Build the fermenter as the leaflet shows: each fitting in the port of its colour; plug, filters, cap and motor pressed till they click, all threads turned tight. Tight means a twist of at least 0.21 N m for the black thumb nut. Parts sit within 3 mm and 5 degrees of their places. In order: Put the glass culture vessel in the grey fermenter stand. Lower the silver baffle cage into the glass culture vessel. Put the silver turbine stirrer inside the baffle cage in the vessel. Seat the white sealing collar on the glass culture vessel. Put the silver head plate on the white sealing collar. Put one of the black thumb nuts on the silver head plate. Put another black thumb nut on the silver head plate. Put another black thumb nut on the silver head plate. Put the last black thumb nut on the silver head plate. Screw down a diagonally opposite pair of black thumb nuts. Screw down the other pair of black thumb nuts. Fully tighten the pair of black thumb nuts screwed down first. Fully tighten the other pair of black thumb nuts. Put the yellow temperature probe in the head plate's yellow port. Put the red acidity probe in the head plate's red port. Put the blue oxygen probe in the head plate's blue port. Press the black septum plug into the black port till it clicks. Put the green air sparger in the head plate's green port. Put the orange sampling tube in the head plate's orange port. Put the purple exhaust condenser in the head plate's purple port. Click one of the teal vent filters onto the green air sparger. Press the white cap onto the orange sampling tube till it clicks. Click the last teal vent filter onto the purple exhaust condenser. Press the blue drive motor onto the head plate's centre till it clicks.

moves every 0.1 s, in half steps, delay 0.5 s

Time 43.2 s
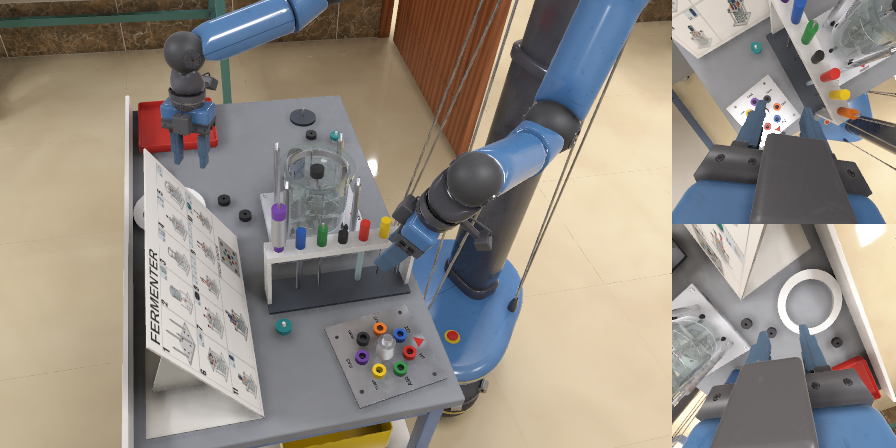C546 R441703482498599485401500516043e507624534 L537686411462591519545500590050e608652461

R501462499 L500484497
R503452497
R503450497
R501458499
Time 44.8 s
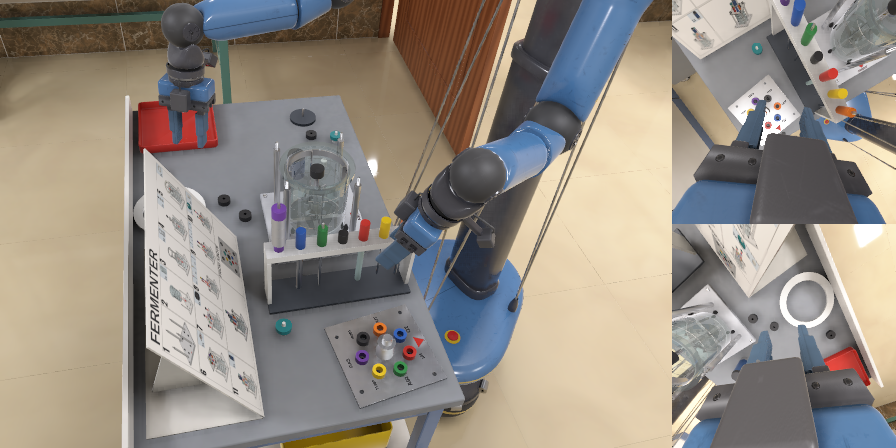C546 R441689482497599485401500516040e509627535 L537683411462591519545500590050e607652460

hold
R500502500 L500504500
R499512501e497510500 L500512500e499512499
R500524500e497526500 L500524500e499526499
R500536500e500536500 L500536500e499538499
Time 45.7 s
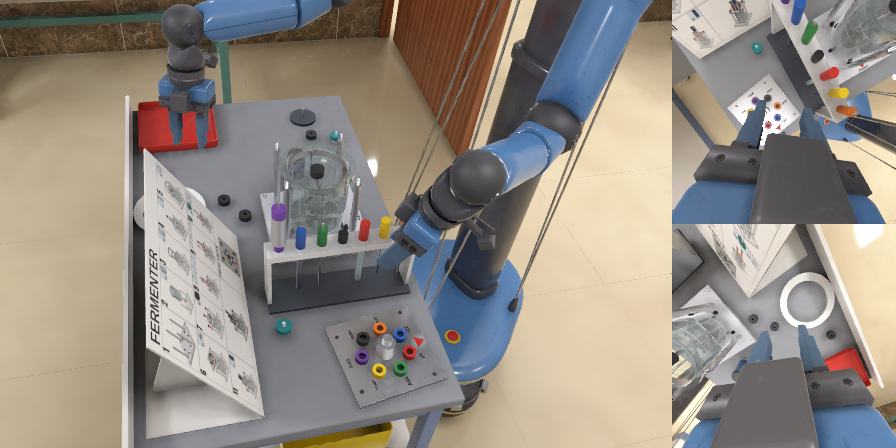C546 R442690482497599485401500516040e509627535 L537685411462591519545500589050e607653460

R501538501e500538500 L501538501e500540500
R501536501e500538500 L500536500e499538499
R500536500e500538500 L500536500e499538499
R500538500e497538500 L500538500e499540499
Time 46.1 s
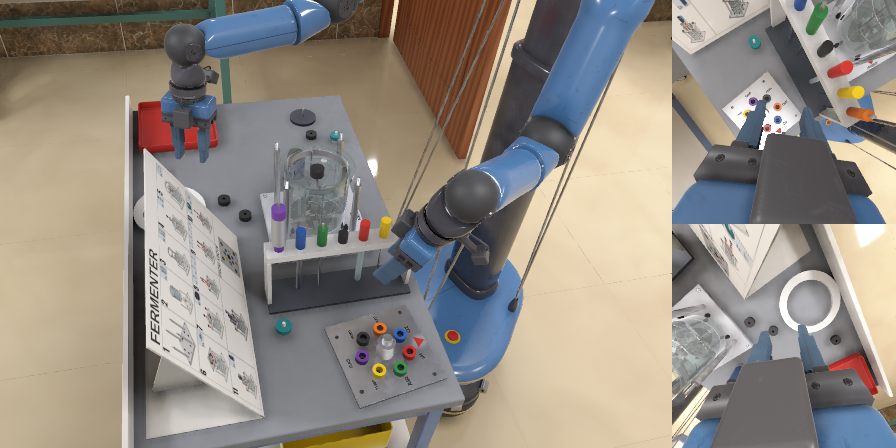C546 R441701482497599485401500516040e509638535 L537696411462591519545500589050e607663460

R500538500e500540500 L500538500e499540499
R500538500e500540500 L500538500e499540499
R501538501e500540500 L501538501e499540499
R501538501e500538500 L501536501e499538499
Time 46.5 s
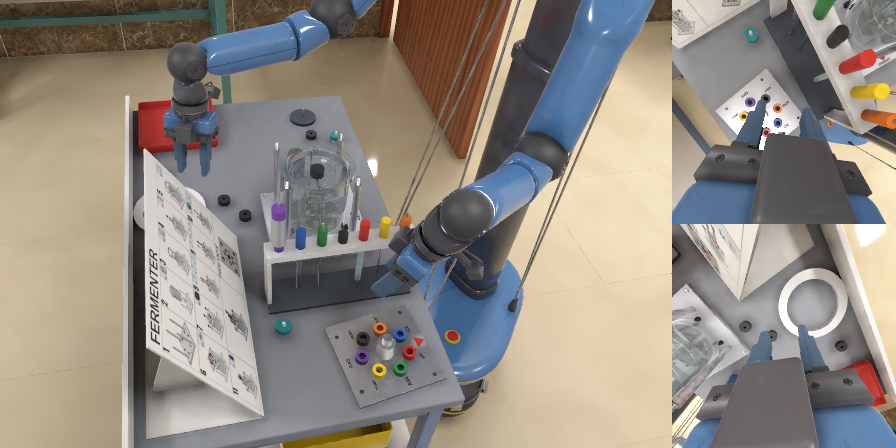C546 R442710482497599485401500516040e509646535 L537704411462591519545500590050e607672460

R500538500e497536500 L500536500e499538499
R500532500e499538499 L500532500e497538497
R500520500e500534500 L500520500e497534497
hold
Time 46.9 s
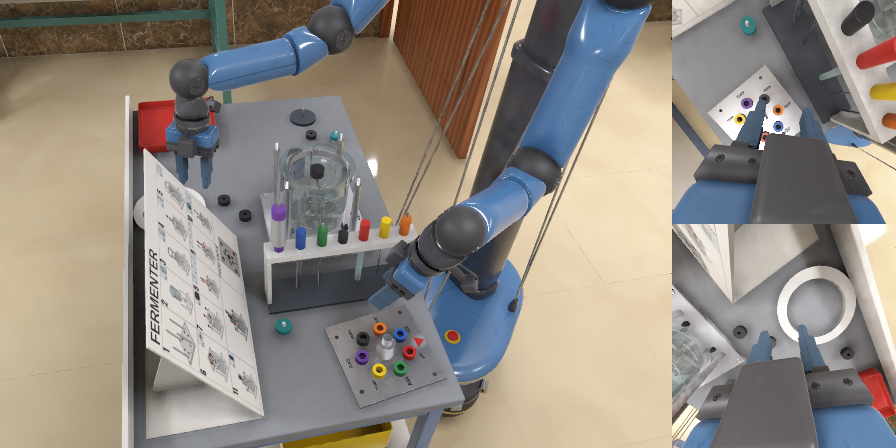C546 R441719482497599485401500516040e509655535 L537713411462591519545500590050e607681460

hold
hold
hold
hold
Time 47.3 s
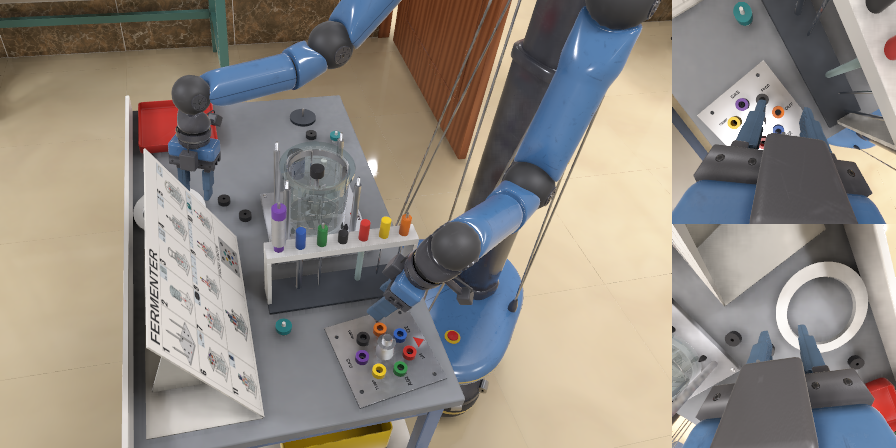C546 R441726482497599485401500516040e509662535 L537720411462591519545500590050e607687460

R503518497499500499500
R504534496
R503540494
R501542493
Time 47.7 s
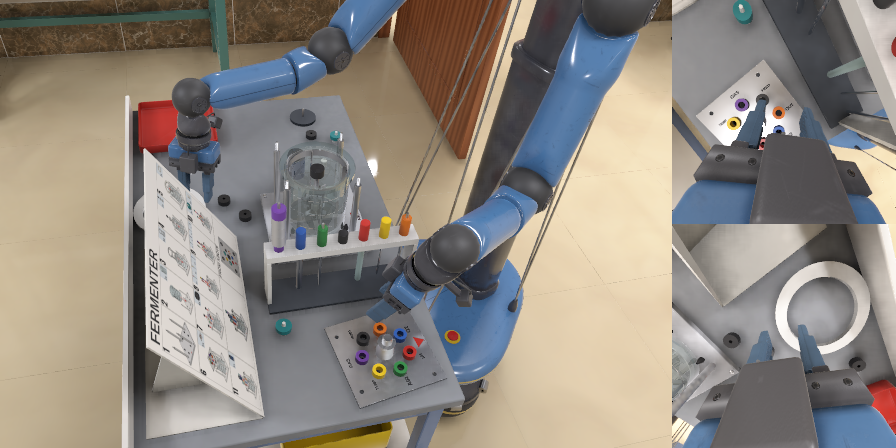C546 R441726482497599485401500516040e509664535 L537721411462591519545500590050e607689460

R500534494
R500522497
R499510499
hold
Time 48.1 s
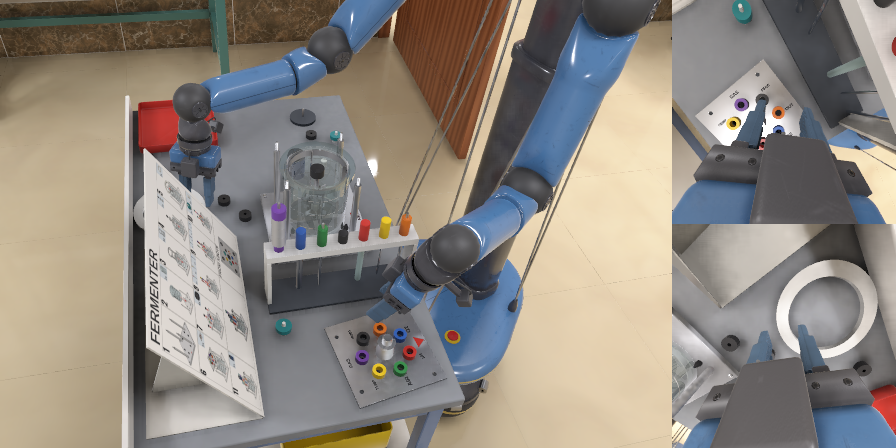C546 R442730481498599484401501516040e509663535 L537721411462591519545500590050e607689460

hold
R501500501500500500461
hold
hold
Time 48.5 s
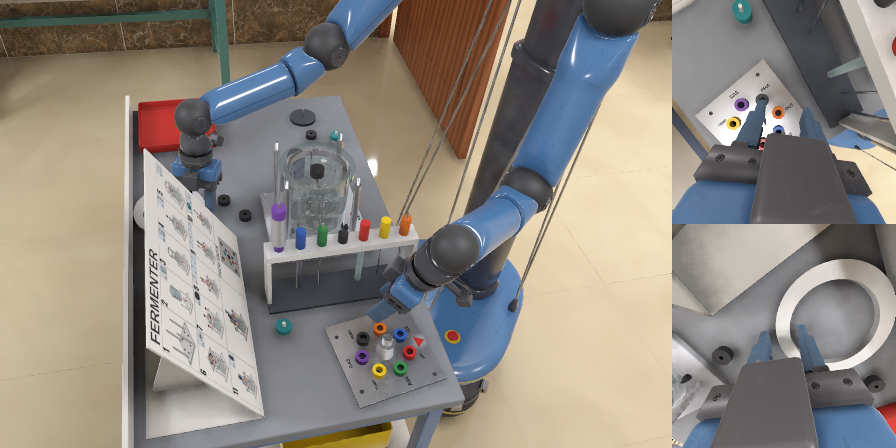C546 R442738480498599484401500516040e507660533 L537721411462591519545500590050e607689460

hold
hold
hold
hold
hold
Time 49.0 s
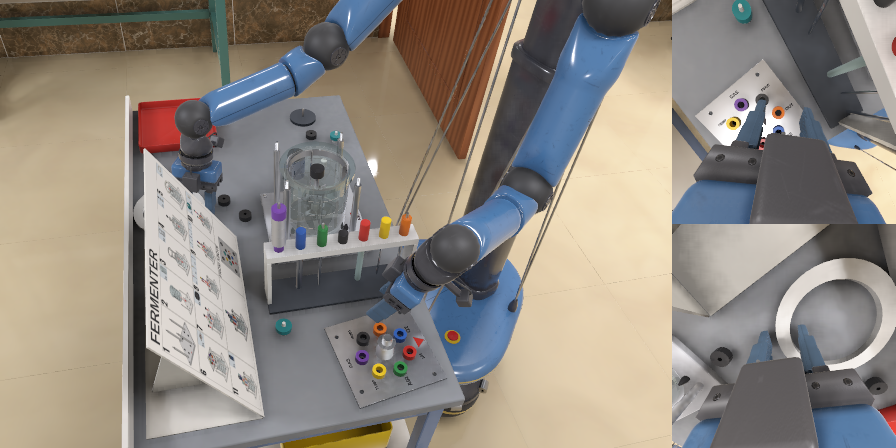C546 R442738480498599484401500516038e507660533 L537721411462591519545500590050e607689460

R500496500 L500498500
R500486500e499486499 L500488500e499488499
R500474500e499472499 L501474501e500474500
R500462500e499462499 L501462501e500462500
R501450501e503462500 L503454500e499458499
R501444501e504462501 L503446500e497456497
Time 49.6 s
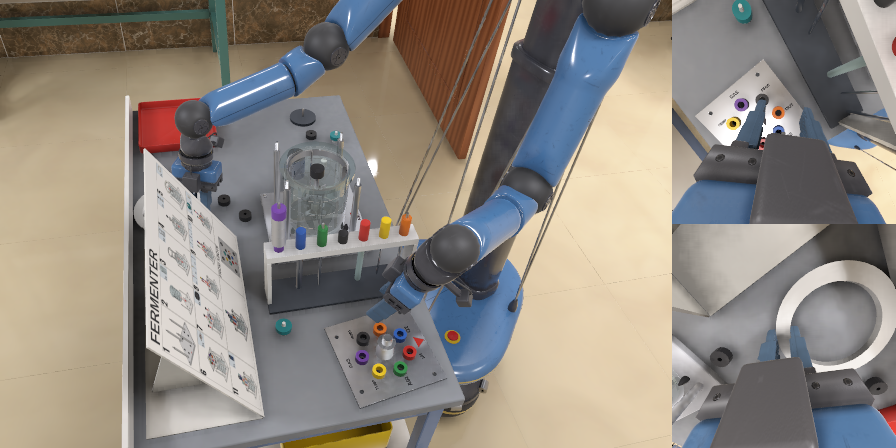C546 R442738480498599484401500515020e507660533 L537721411462591519545500590050e607689460

R501450501e503460500 L501450501e497456497
R500454500e500458500 L500454500e499456499
R500456500e499456499 L500458500e499458499
R500458500e499456499 L500460500e499458499
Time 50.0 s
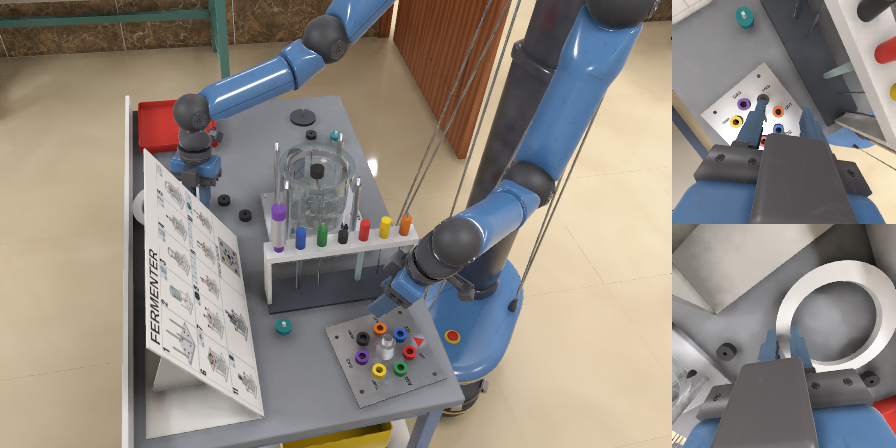C546 R442733480498599484401501516020e507655533 L537716411462591519545500590050e607684460

R500456500e500458500 L500456500e499458499
R500456500e500458500 L500456500e499458499
R501458501e500458500 L501458501e500458500
R500458500e500456500 L501458501e500458500
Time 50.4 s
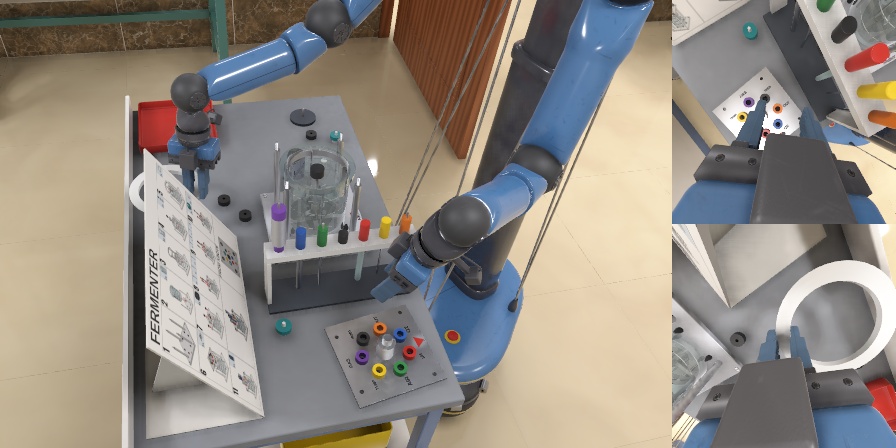C546 R442721480498599484401501516020e508644533 L537703411462591519545500590050e607672460

R500456500e499458499 L500458500e499458499
R500458500e499458499 L500462500e499460499
R501468501e497456497 L500468500e501460501
R501480501e497464497 L501480501e501470501
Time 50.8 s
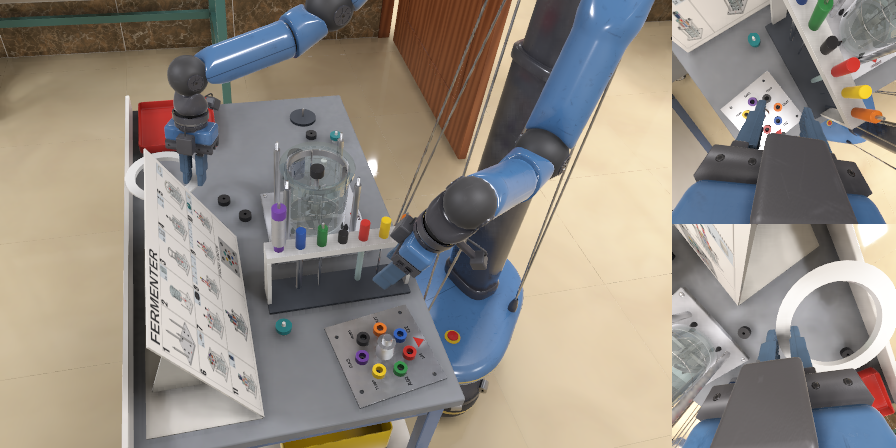C546 R442711480498599484401501516020e508634533 L537694411462591519545500590050e607662460

Re499486499
R500498500
hold
hold
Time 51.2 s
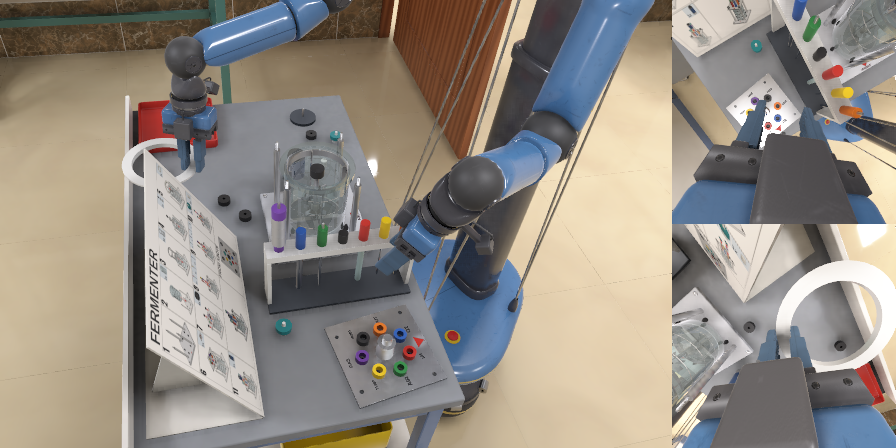C546 R442702480498599484401501516020e507624533 L537685411462591519545500590050e607653460

hold
R520482499
R541464497
R565456498501498501500
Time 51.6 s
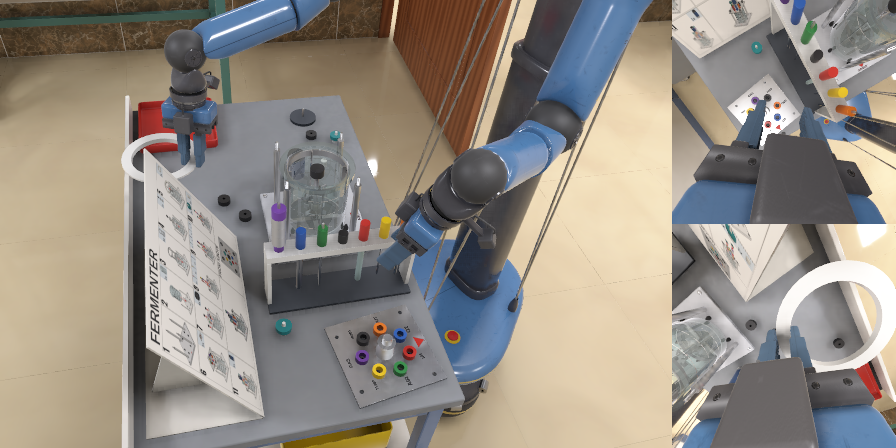C546 R442701480498599484401501516020e507622533 L537684411462591519545500590050e607652460

R582452498
R593462497
R599474497
R602482497500498497500
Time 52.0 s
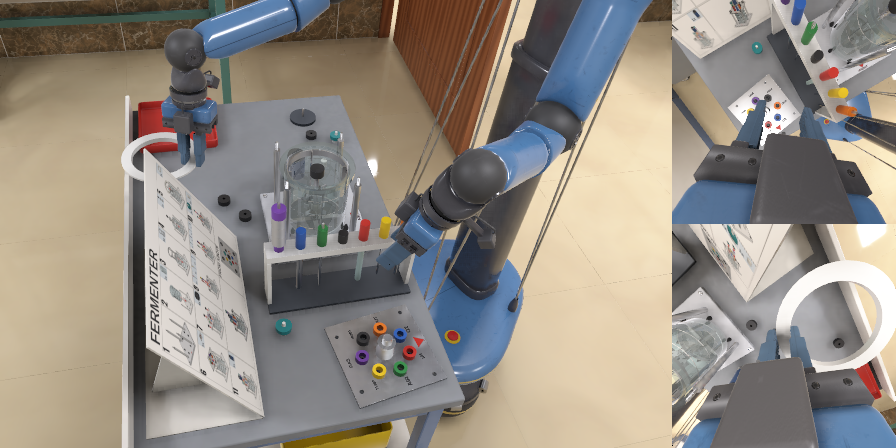C546 R445698480498599484401501516020e512629535 L537684411462591519545500590050e607652460

R602486497
R603490496501498499500
R603492496
R605492497500498500500
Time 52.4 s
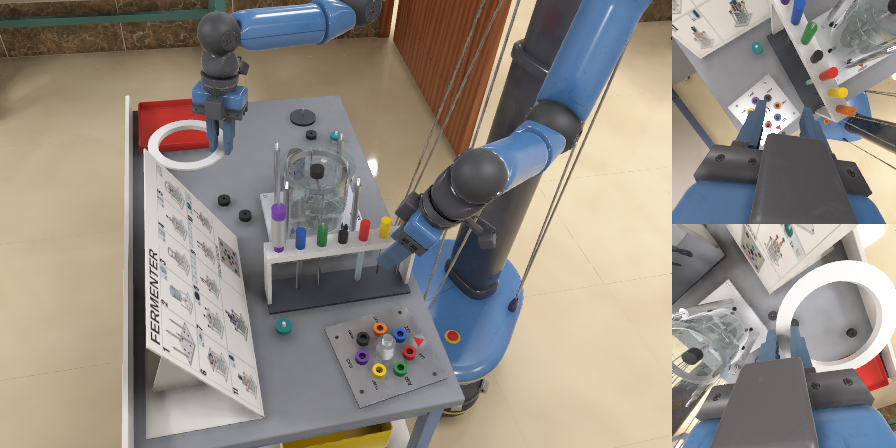C546 R463689479497599484401499515020e527641540 L537683411462591519545500590050e607652460

R605494497
R605498497
R602502497
R590510497501498499500
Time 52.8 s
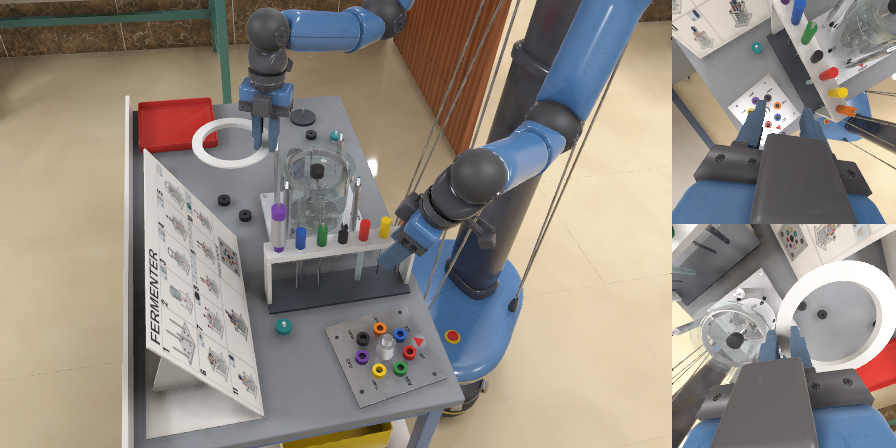C546 R485687478498599485401500514020e541648545 L537683411462591519545500590050e607652460

R575518496
R551524499
R527524501
R511516500
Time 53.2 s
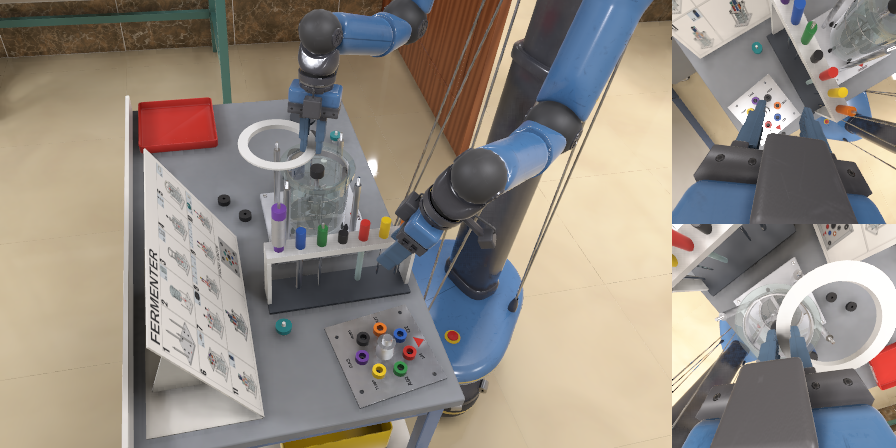C546 R508686478498599484401500513020e552653551 L537683411462591519545500590050e607652460

hold
hold
hold
R499512499497500500500
